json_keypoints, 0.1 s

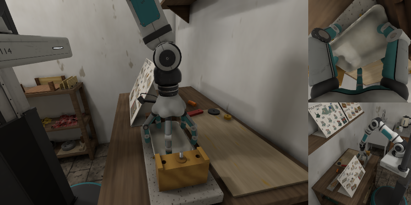R 571 -3 72, 2 -1 -100, 97 24 2, 136, tips 0 -76 146, 71 -24 147, 44 61 147, -44 61 146, -72 -23 147. Base. Camera 563 -387 361, -9 91 -40, 100 8 -6
{"arm": {"points": [568.4, -1.9, 191.8, 495.8, -21.9, 70.3, 646.8, 15.4, 73.4], "thumb": [0.0, -75.9, 146.5], "index": [71.2, -23.5, 147.0], "middle": [44.4, 61.2, 146.5], "ring": [-44.4, 61.5, 146.4], "little": [-71.7, -23.5, 147.0]}, "base": [0.0, 0.0, 0.000]}

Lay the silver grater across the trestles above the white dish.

{"arm": {"points": [568.1, -1.7, 214.9, 495.4, -21.6, 93.3, 646.5, 15.6, 96.5], "thumb": [0.0, -75.5, 146.2], "index": [71.4, -23.5, 146.9], "middle": [44.5, 61.5, 146.4], "ring": [-44.7, 61.7, 146.3], "little": [-71.3, -23.5, 146.9]}}
